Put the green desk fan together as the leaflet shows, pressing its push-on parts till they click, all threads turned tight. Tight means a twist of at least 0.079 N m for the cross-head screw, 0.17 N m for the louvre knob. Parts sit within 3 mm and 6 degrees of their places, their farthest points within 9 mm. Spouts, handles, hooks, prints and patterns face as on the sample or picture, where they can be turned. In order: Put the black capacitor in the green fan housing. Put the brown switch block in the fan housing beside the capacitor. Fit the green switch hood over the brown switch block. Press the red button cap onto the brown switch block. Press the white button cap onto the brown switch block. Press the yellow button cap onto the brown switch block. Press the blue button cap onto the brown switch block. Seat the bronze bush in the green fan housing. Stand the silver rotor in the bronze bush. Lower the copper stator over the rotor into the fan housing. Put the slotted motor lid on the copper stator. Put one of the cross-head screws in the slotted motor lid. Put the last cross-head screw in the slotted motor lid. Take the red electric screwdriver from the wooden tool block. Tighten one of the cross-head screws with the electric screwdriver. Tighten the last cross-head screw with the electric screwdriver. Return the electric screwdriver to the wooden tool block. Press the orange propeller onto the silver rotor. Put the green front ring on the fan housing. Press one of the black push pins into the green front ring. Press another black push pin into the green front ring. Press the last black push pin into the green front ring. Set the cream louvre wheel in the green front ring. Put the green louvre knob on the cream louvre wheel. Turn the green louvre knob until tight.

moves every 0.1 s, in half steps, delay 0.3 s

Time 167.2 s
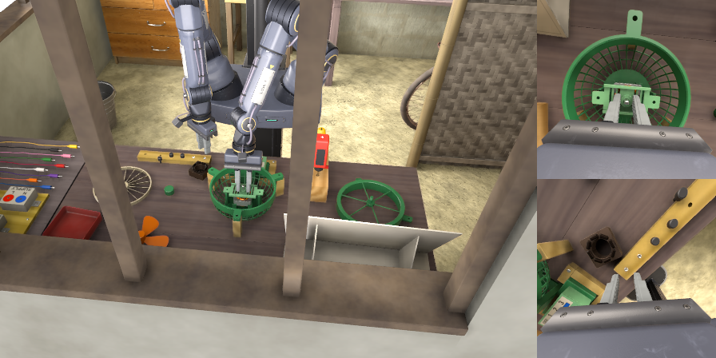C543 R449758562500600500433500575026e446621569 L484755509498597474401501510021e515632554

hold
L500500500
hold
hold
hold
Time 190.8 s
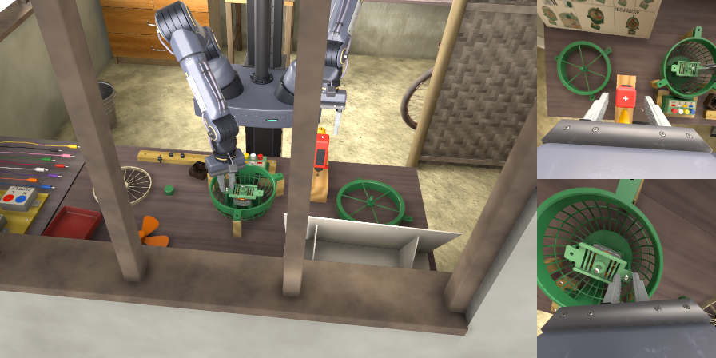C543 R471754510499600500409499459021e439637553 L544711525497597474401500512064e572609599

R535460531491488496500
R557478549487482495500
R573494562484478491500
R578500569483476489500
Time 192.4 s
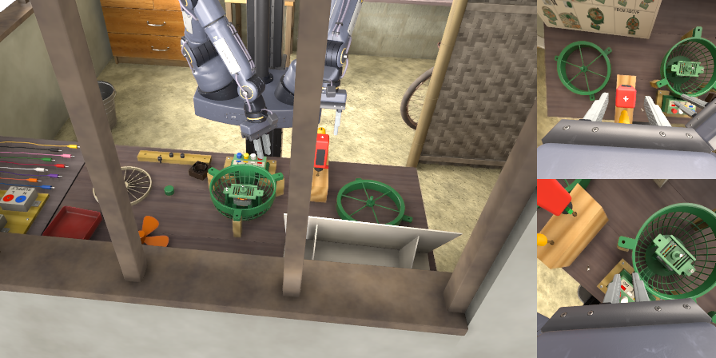C543 R501741535517597481426500433021e452621570 L544711525497597474401500512064e572609599

B454500500
B453500500
B458500499
B472500499
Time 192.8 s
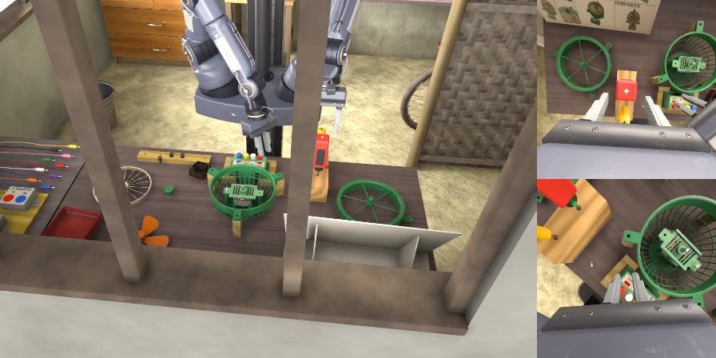C543 R501742541517597482426500433021e453620577 L545711532497597475401500512064e573609607

hold
hold
hold
hold
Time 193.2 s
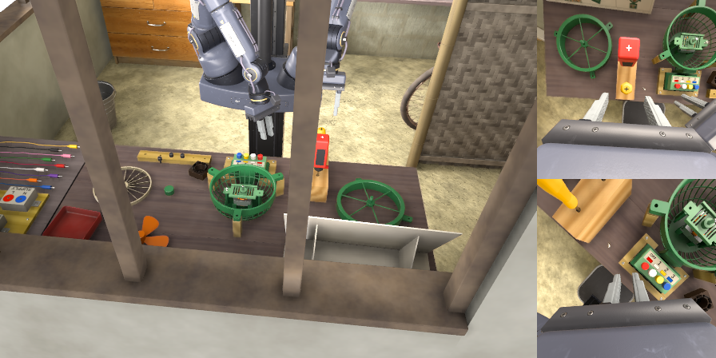C543 R503741560517597481426500433021e455621595 L547710551497597474401500513064e574609624

hold
hold
hold
hold
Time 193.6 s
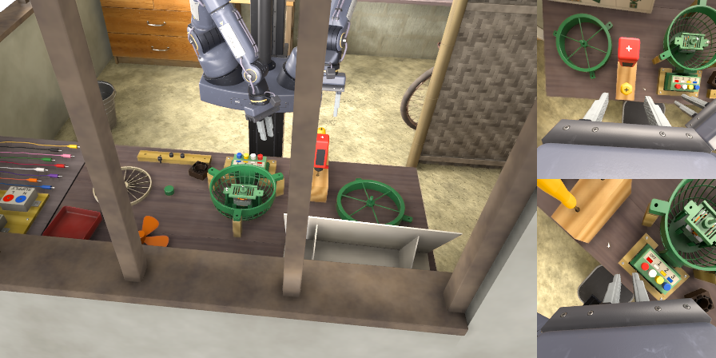C543 R503742559517597481426500433021e455621594 L547711549497597475401500513064e574609623

R506502501497500497500
R518506500495500495500
R535514499488502490500
R550526495483502485500
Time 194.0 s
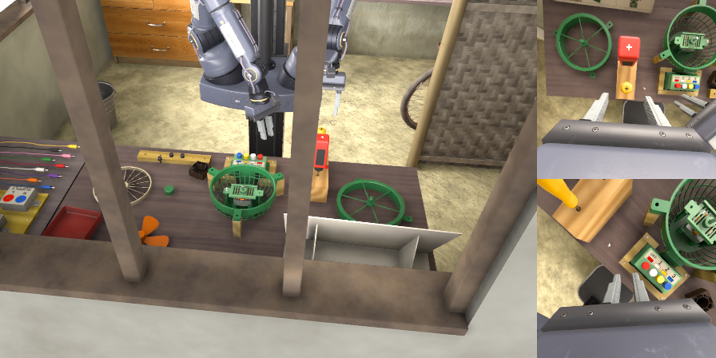C543 R503741559517597481426500433021e455621595 L547711550497597474401500513064e574609624

R560542495480502482500
R561552491477502480500
R554558486477502480500
R541554483478500482500
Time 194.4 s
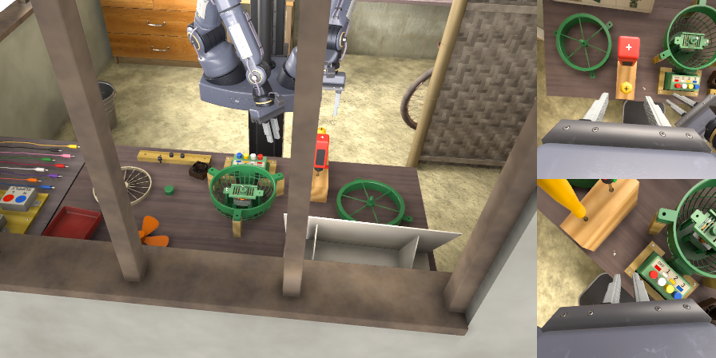C543 R511745559524593473425500434021e468621597 L547711550497597474401501512064e574609624

R526544486483500487500
R513528493490500492500
R506512499
hold
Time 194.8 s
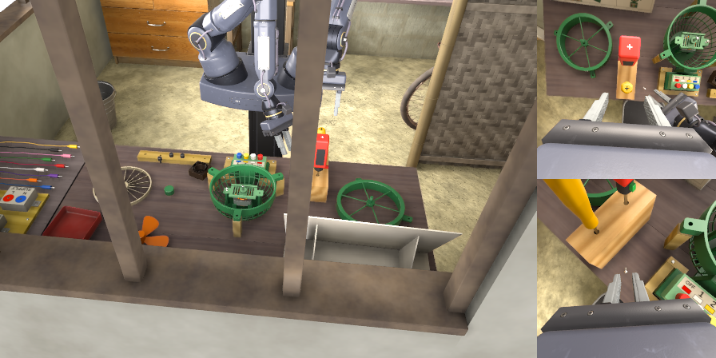C543 R522757556536584459425500434021e503635609 L547711550497597474401500512064e574609624

hold
hold
hold
hold
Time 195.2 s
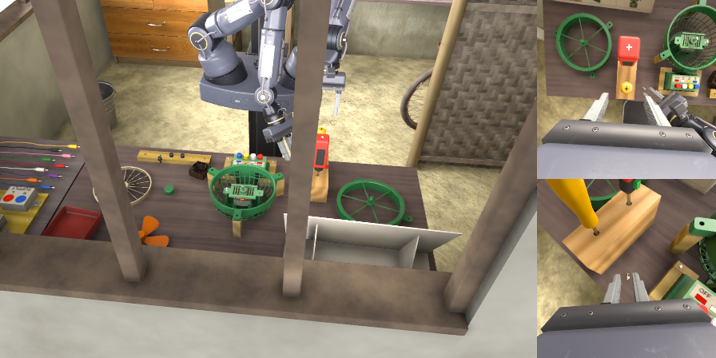C543 R525761555539581456425500434021e509641610 L547711550497597474401500513064e574609623

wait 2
R498502502497500497500
R498504500492502493500
R500506500487502488500
R502510500483502485500
R500512498475502481500
R499512496473502479500
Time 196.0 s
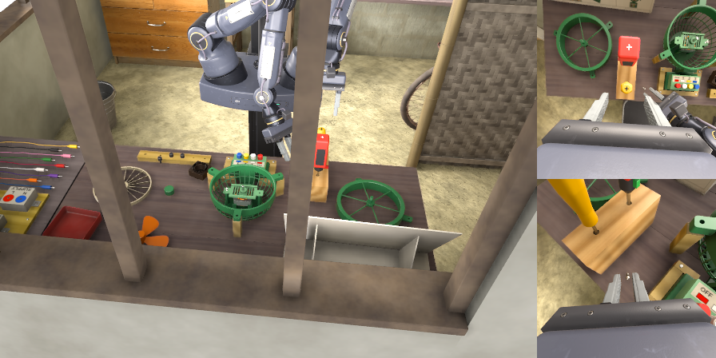C543 R524762555540579454424500435021e511643611 L547711550497597474401500513064e574609624

R501514496475500481500
R502518498480500482500
R502514498485500487500
R500508498490500492500
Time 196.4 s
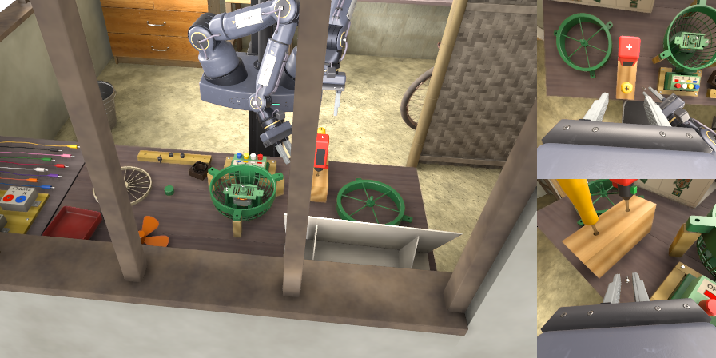C543 R525764554549565442423500436021e521657615 L547711550497597474401500512064e574609624

R500504502
R498502502498500498500
hold
hold
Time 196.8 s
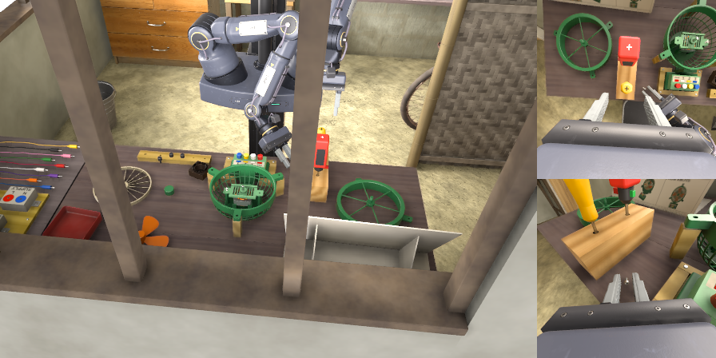C543 R525767553555552435423500436021e525669614 L547711550497597474401500513064e574609623

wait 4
R500500500
R500502500
R500506500
R500506500
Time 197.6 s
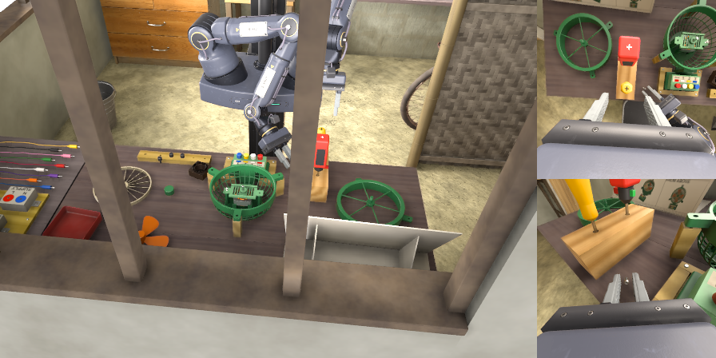C543 R525768553555551434424500436021e525670614 L547711550497597474401500513064e574609624

R500504500
hold
hold
R500498502
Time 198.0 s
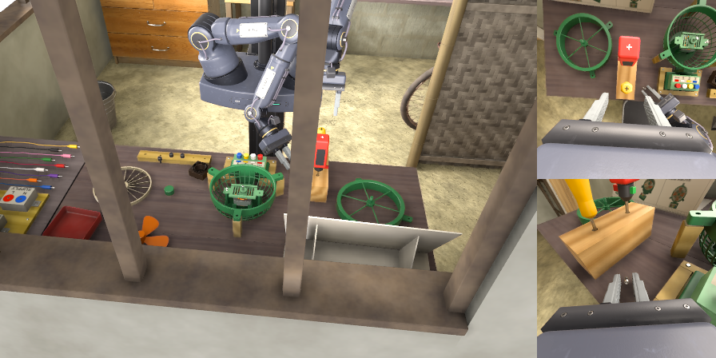C543 R526769552555552434424500436021e525671613 L547711550497597474401500513064e574609624

hold
hold
R498498500500500500480
hold
hold
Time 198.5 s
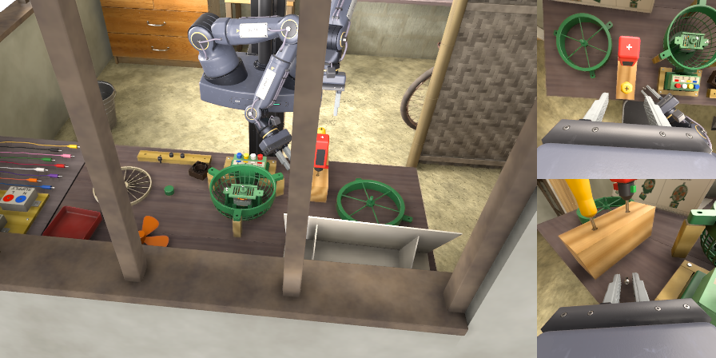C543 R526769552555552434424500436021e525671613 L547711550497597474401500513064e574609624

hold
hold
hold
hold
hold
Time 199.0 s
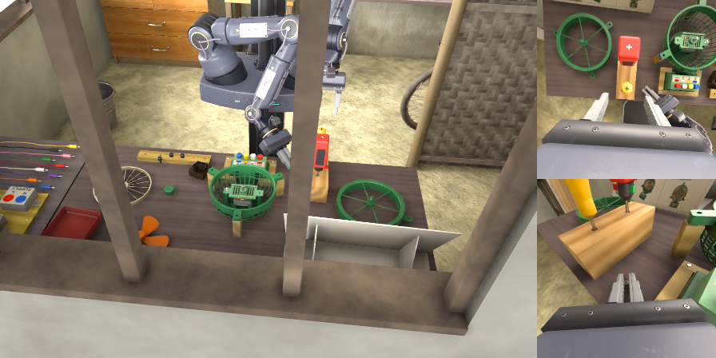C543 R526769552555552434424500436008e525671613 L547711550497597474401500513064e574609624

R498488502502500500500e502488510
R498476502504500501500e499470513
R499468504510498508500e487446507
R499464504515496513500
R499456504520494518500
R495452505525494521500
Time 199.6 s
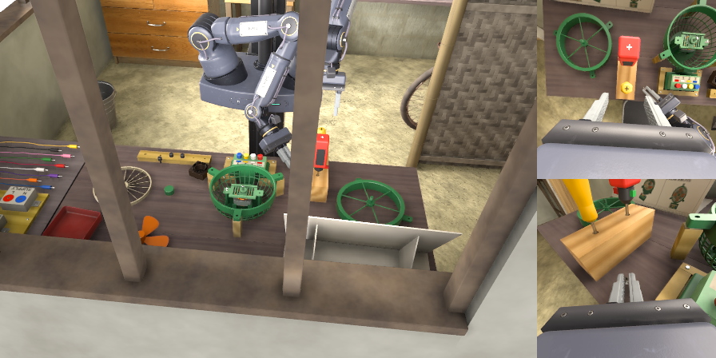C543 R526767552555553435424500436008e524668615 L547711550497597474401500513064e574609624

R493450504527494523500
R490454502528492525500
R485464497526490525500
R479472490526488525500
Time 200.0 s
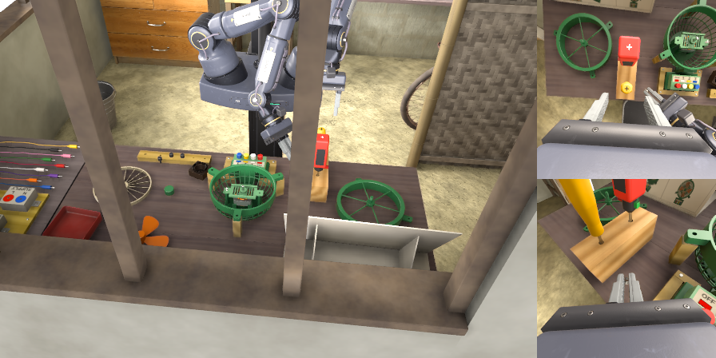C543 R526758553549568446426501433008e516648614 L547711550497597474401500513064e574609623

R479488490521490522500
R484482483512492516500
R488480482506494511500
R486478481506494511500e366538426
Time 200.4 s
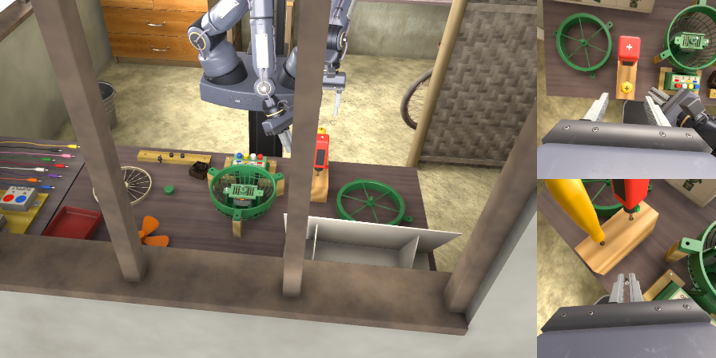C543 R523750552538586465431502428008e490628602 L547711550497597474401500513064e574609623

R483484485514492516500e393550439
R475480481519490523500
R473480479522488526500
R471484480522486528500
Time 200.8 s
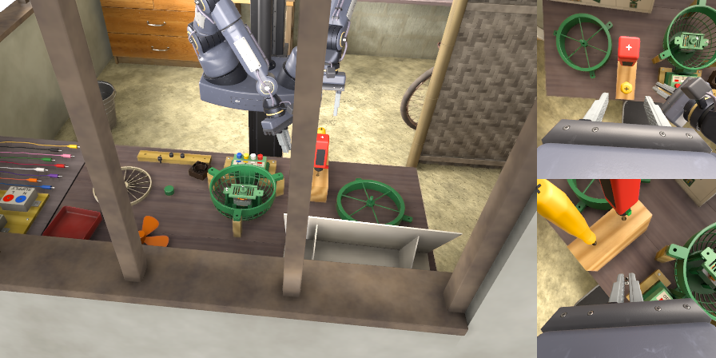C543 R520747548530591473434499425008e458631583 L547711550497597474401500513064e574609624

R467490478522486528500
R464496477520486528500
R462498475518486529500
R462500473517486531500
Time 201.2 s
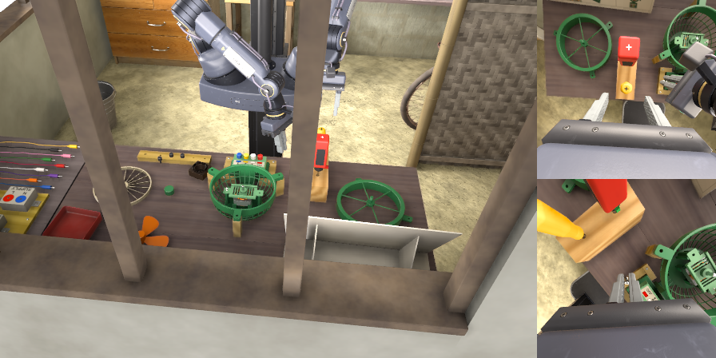C543 R515743543515598489441500419008e447640575 L547711550497597474401500513064e574609624

R462500473514488530500
R464500477514488526500
R474500483510490520500
R481500490507494515500
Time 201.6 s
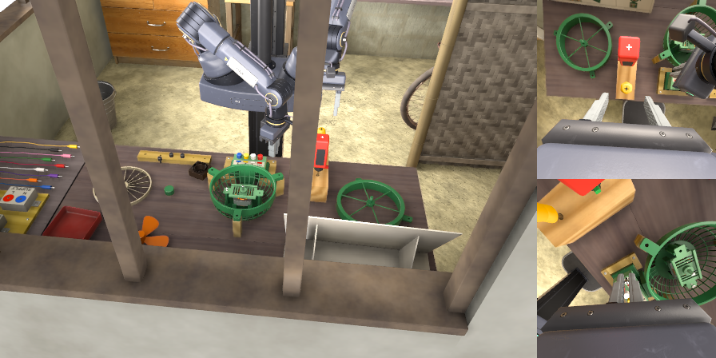C543 R507742537493600504450500414008e452647571 L547711550497597474401500513064e574609624

R491498496
R496498499
hold
hold
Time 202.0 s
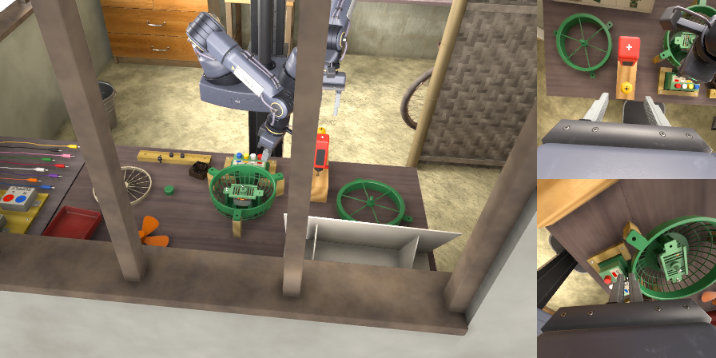C543 R501742532477597512456501410008e458652569 L547711550497597474401500513064e574609624

hold
B506500500
B519500500
B535500500
B545500500
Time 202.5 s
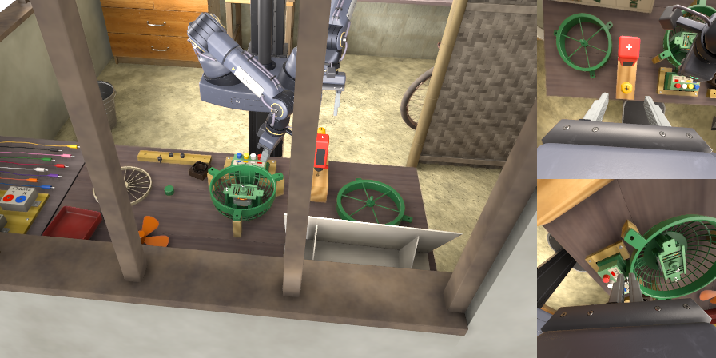C543 R501742532477597512456500410008e458653569 L547711550497597474401500513064e574609624

B547500500
B540500500
B528500500
hold
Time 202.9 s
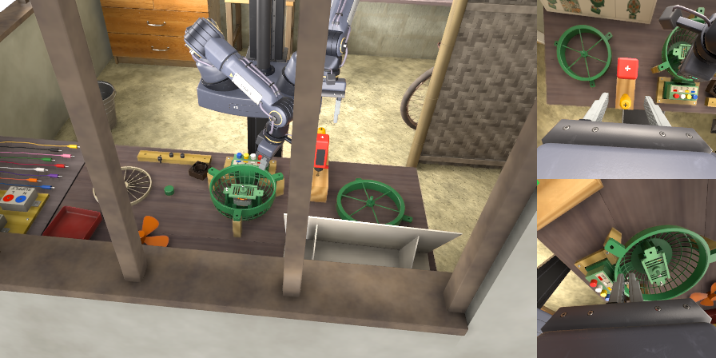C543 R499742519477597512456500410008e457653555 L545711537497597474401500513064e573609611

hold
hold
hold
hold
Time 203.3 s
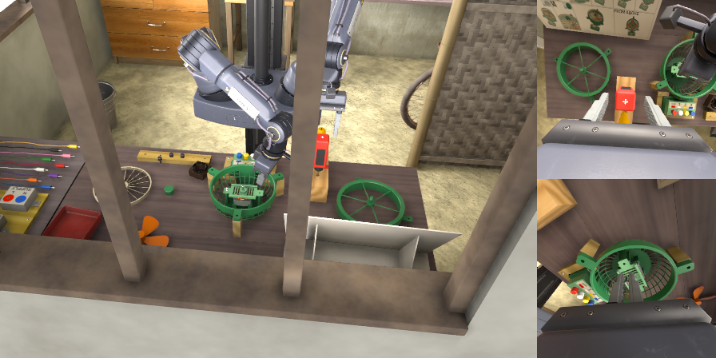C543 R498743506477597512456501410008e455652543 L544711524497597475401500512064e572609599

hold
hold
hold
hold
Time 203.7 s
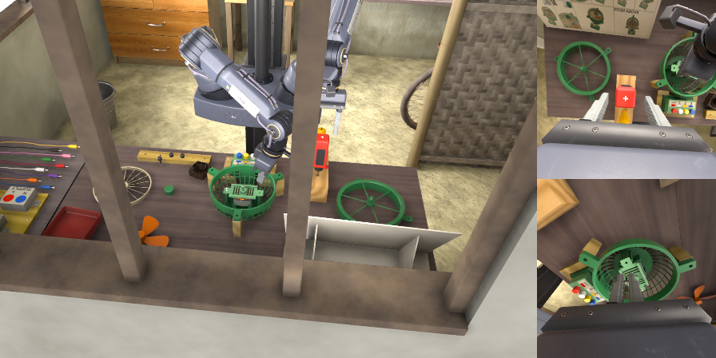C543 R498742507477597512456500410008e455653544 L544711525497597474401500513064e572609599

hold
R498508502
R500520502
R500534502
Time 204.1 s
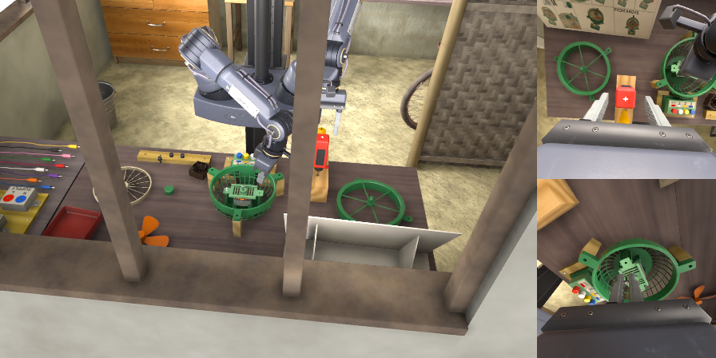C543 R498742507477597512456500410008e455653544 L544711525497597474401500513064e572609599

R500540502
R500536502
R500526502
R498510500
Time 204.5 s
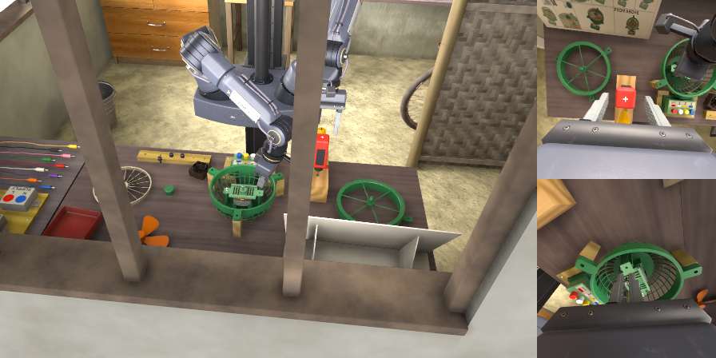C543 R498748507477597512456501410008e456655543 L544711525497597474401500513064e572609599

R498502502
hold
hold
hold
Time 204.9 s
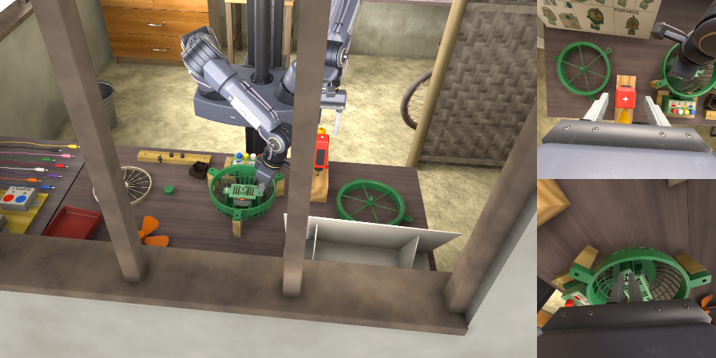C543 R499753507477597512456500410008e457658541 L544711525497597474401500513064e572609599

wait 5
R498500500
R498504500
R498506500
R498506502
R498506502
R498506502
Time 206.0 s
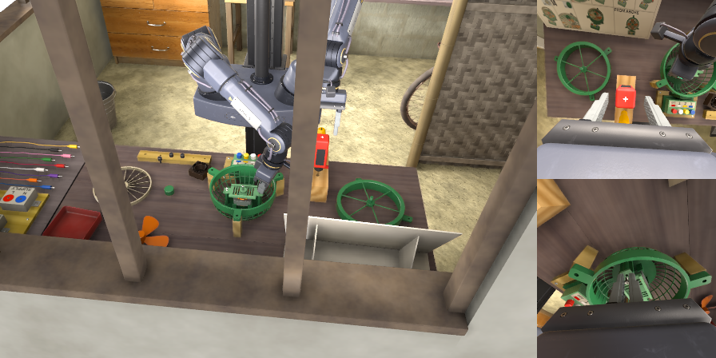C543 R499753507477597512456500410008e457658541 L544711525497597474401500513064e572609599

R498504500
R498504500
R498506502
hold
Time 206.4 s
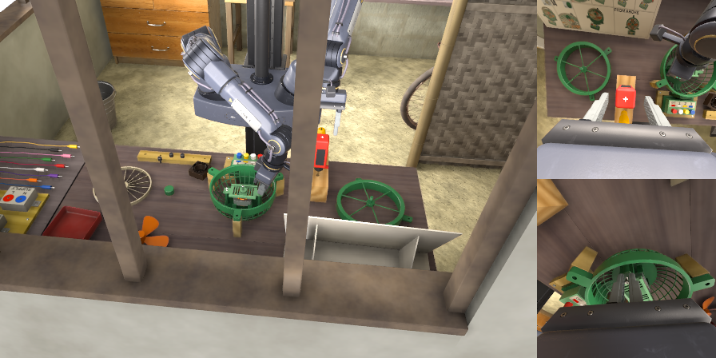C543 R499755507477597512456500410008e458659541 L544711525497597474401500513064e572609599

R498504502
R498498502
hold
hold
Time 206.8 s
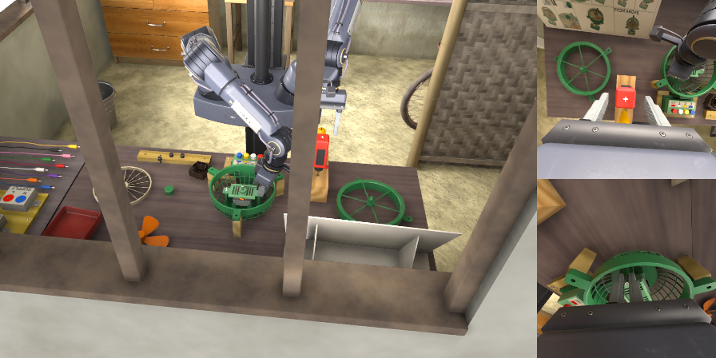C543 R499756507477597512456500410008e458660541 L544711525497597474401500513064e572609599

hold
hold
hold
R498498502500500500510
R498498502500500500509
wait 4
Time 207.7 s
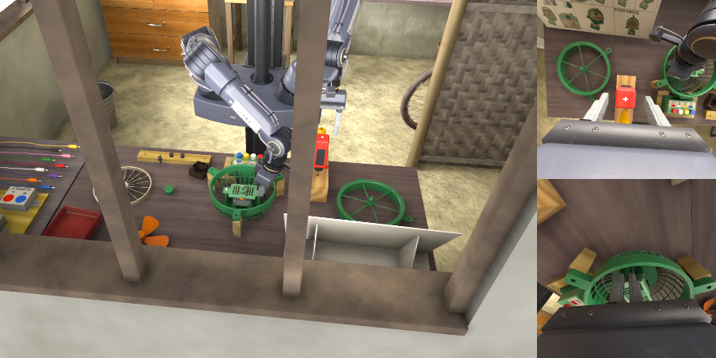C543 R499756507477597512456500410009e458660541 L544711525497597474401500513064e572609599

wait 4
L499508504500496500500
L501520506500494500500
L501532506500496500500
L501540504500496500500
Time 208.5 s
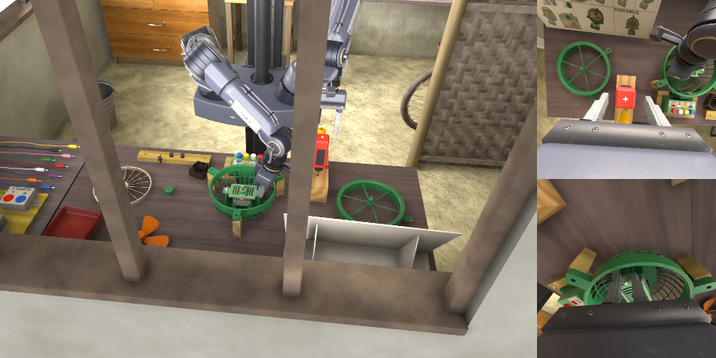C543 R499756507477597512456500410017e458660541 L544711525497597474401500512064e572609599

L498544502
L498542502
L498532502
L498524502
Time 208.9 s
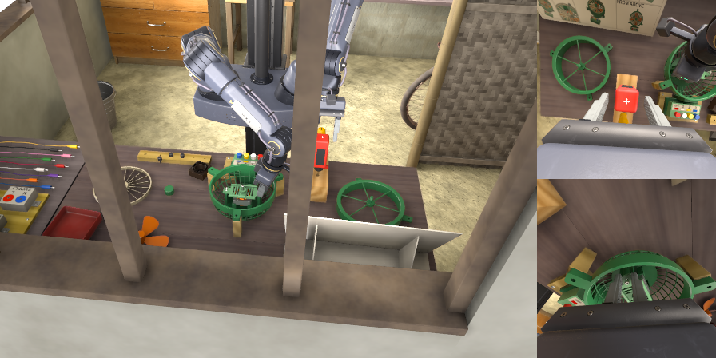C543 R499756507477597512456500410017e458660541 L544719525498597475400500508064e570609594

L498512502
hold
hold
L498498502498500500465
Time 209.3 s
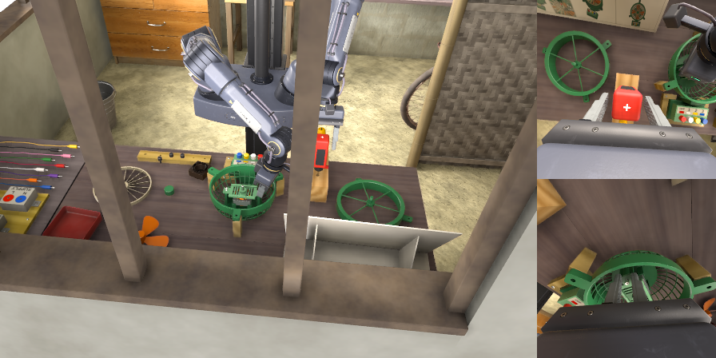C543 R499756507477597512456500410017e458660541 L544726525498597475400500508064e567610588

hold
hold
hold
hold
hold
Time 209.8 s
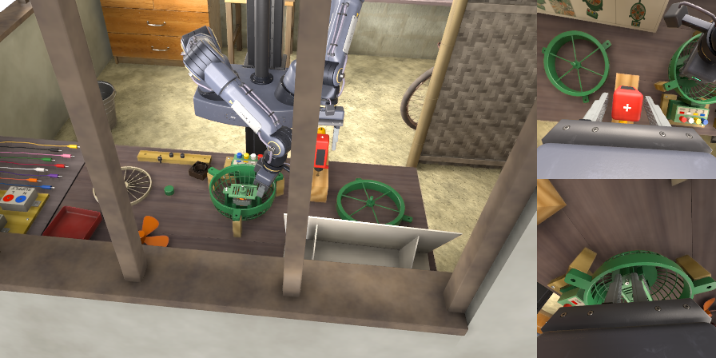C543 R499756507477597512456500410017e458660541 L544726525498597474400500508064e567610588

hold
hold
hold
hold
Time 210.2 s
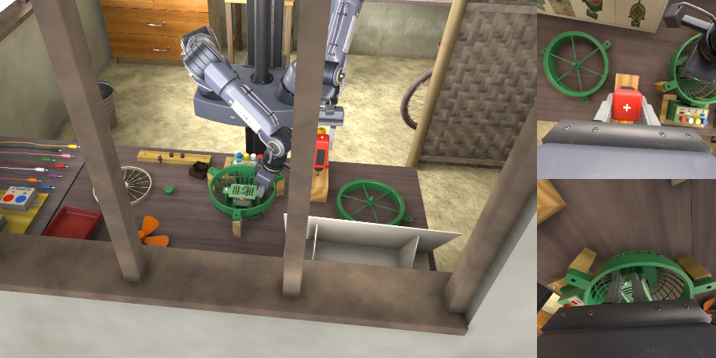C543 R499756507477597512456500410017e458660541 L544726525498596474400500508042e567610588

R498484502 L498486502
R498466502 L498470502
R498444502 L498448502
R498432502498500498500 L498432502
R493446497493502487500 L498414502
R482470492487504476534 L494410501
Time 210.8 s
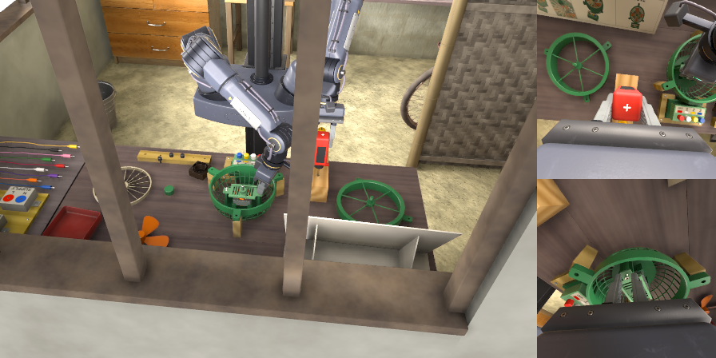C543 R499751507477597512456500410017e457658542 L544722525498597474400500508042e568609590

R455486479486510474500 L479436498
R431492472487516478500 L462472494
R413500465490520484500 L438484487
R404502463494520489500 L419480484
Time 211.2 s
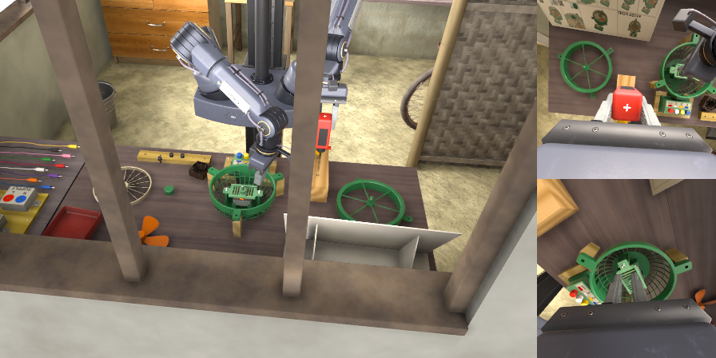C543 R496742505488599505454499411017e450649545 L544705525498597474400500508042e573609602

R400506462497522495500e432508508 L404476483500500500500
R398508464498522498500 L400476482
R398508464500522498500 L400476480
R403508465500520500500 L402476482
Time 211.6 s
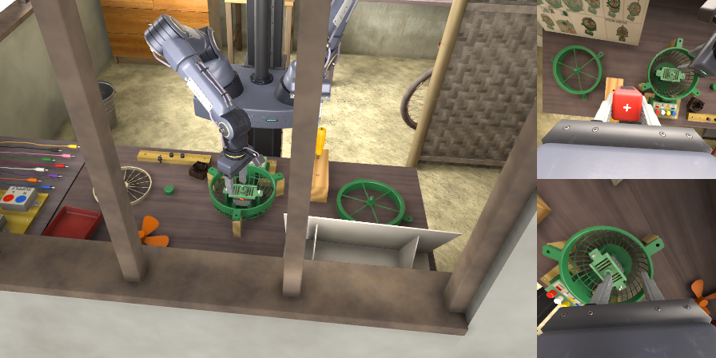C543 R477742497499600500441500419051e433646548 L530701522498597474400500508042e570609597

R400510464500520500500 L400476482
R400510464500522500500 L400476482
R402508464498522500500 L402476482
R400508464498522500500 L400476480
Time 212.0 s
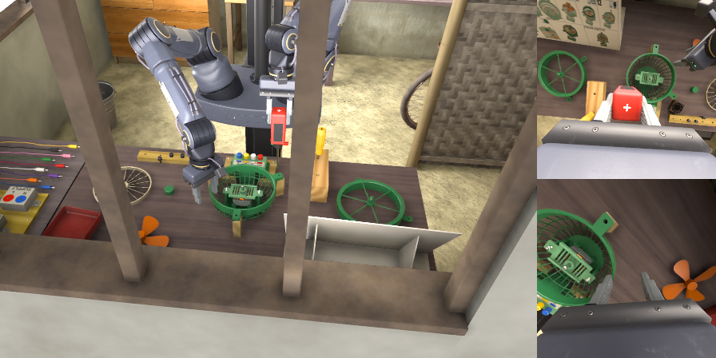C543 R455744489500600500429500430051e421648549 L508696518498597474400500508042e560608587

R400512464500522500500 L402480482
R400514464500520502500 L406488483
R403516465500520502500e479552488 L425512485
R411518468500520500500e481558488 L449538490
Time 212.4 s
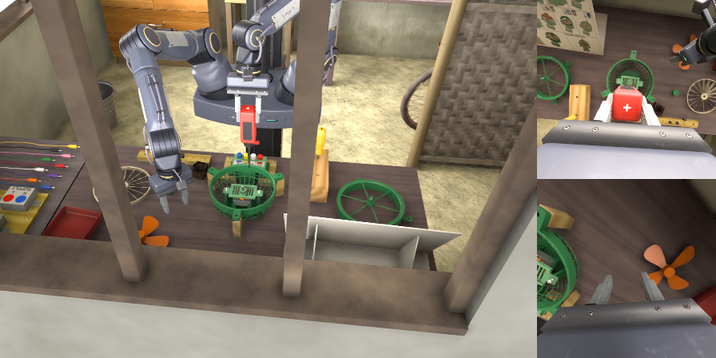C543 R434746481501600500418500442051e414653549 L486692513498597475400501508042e546610577

R433522475498516500500 L474558495
R455524483498510500500 L492566500
R478524492 L502554502
R496522499 L503532503
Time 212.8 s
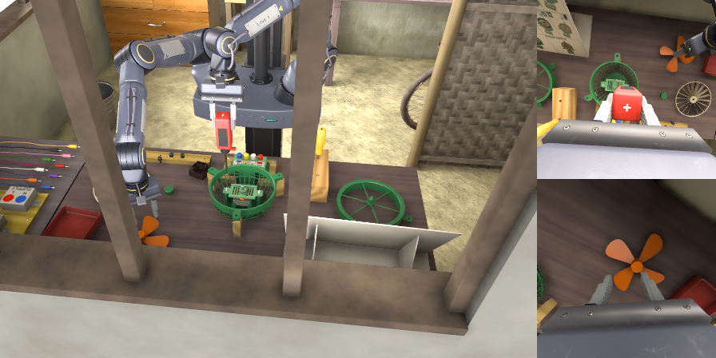C543 R413751473501600500411501455051e409664547 L471697510498597474400500508042e533614570

R502512502 L503512503
hold
hold
hold
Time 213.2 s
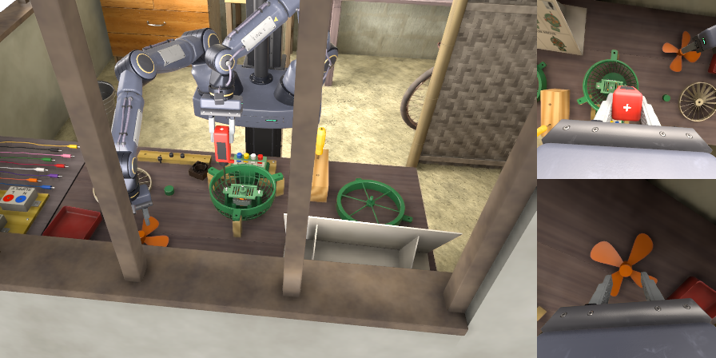C543 R409756471501600500409500458051e408670546 L470708510498597474400500508042e529617567

hold
hold
R505496503 L505496503
L507496503
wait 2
R502498502
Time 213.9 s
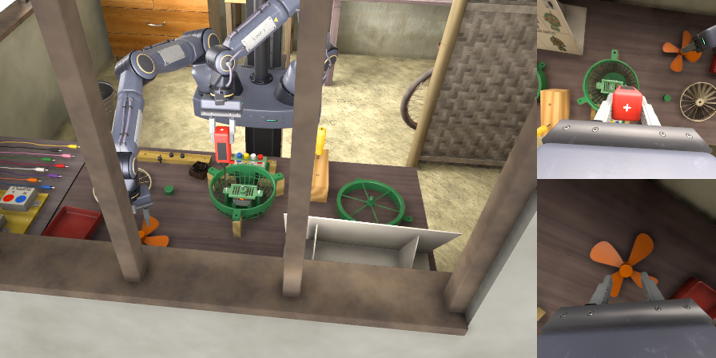C543 R409756471500600499409500458051e409670545 L471708510498597474400500508042e529617567

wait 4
L502498502
L502502502
L502506502
L503506503
L503508503
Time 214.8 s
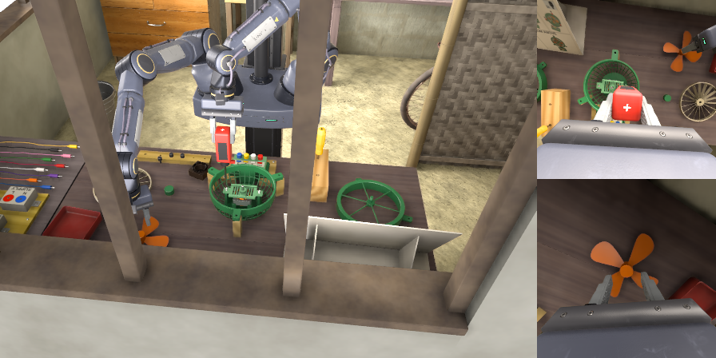C543 R409756471500600499409500458051e409670545 L471708510498597474400500508042e529617567

L503508503
L502508502
L502508502
L502496502
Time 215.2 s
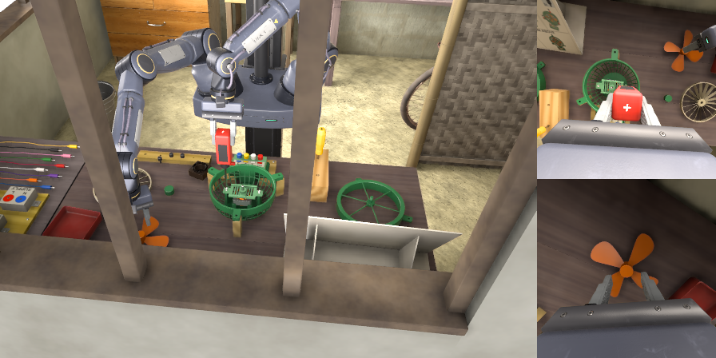C543 R409756471500600499409500458051e409670545 L471710510498597474400500508042e528617567

hold
hold
hold
hold
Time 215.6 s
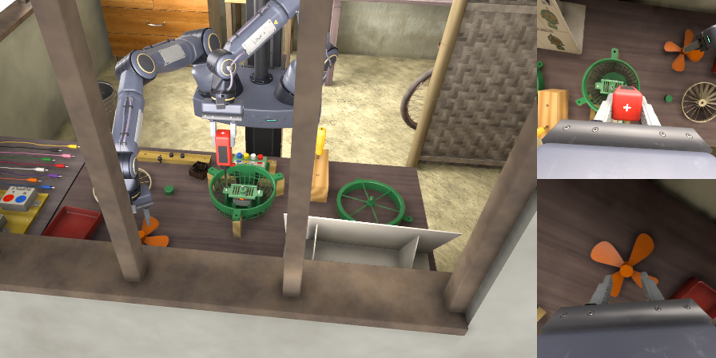C543 R409756471500600499409500458051e409670545 L471711510498597474400500508042e528617567

hold
L502500502
L502504502
L504508501
L504510501
hold
